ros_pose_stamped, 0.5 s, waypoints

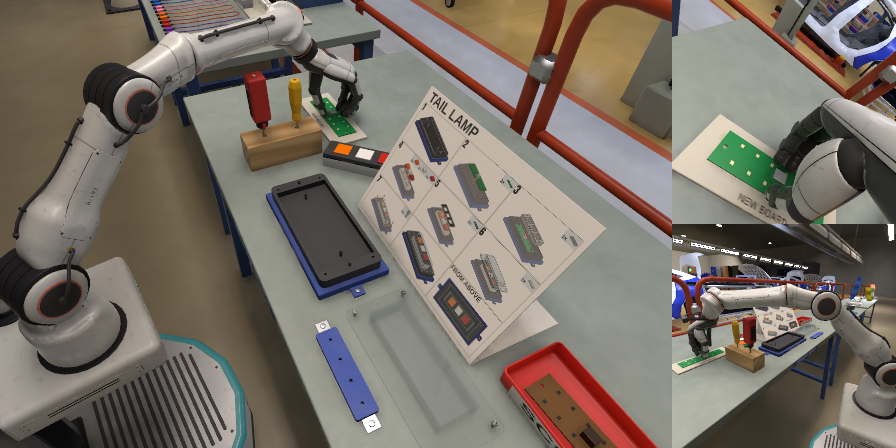R 832 233 883, 0 0 -100, 99 -16 0, 29, tips 21 41 176, 30 91 178, 6 92 178, -17 93 173, -39 95 155. Base. Camera 230 -675 1533, 39 58 -72, 83 -56 0
pose: {position: {x: 0.8324, y: 0.2331, z: 0.8831}, orientation: {x: -0.760, y: -0.650, z: 0.000, w: 0.000}}
gripper: {position: 0.0290}
thumb: {thumb_x: 0.0209, thumb_y: 0.0412, thumb_z: 0.1763}
index: {index_x: 0.0300, index_y: 0.0914, index_z: 0.1776}
middle: {middle_x: 0.0056, middle_y: 0.0918, middle_z: 0.1781}
ring: {ring_x: -0.0175, ring_y: 0.0928, ring_z: 0.1731}
little: {little_x: -0.0393, little_y: 0.0952, little_z: 0.1547}
base: {forward: 0.0000, left: 0.0000, turn_left: 0.000}

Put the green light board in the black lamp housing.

pose: {position: {x: 0.8327, y: 0.2333, z: 0.8830}, orientation: {x: -0.760, y: -0.650, z: -0.001, w: 0.000}}
gripper: {position: 0.0163}
thumb: {thumb_x: 0.0210, thumb_y: 0.0491, thumb_z: 0.1769}
index: {index_x: 0.0300, index_y: 0.0849, index_z: 0.1782}
middle: {middle_x: 0.0056, middle_y: 0.0846, middle_z: 0.1781}
ring: {ring_x: -0.0174, ring_y: 0.0846, ring_z: 0.1731}
little: {little_x: -0.0393, little_y: 0.0891, little_z: 0.1547}
base: {forward: -0.0001, left: -0.0001, turn_left: 0.000}
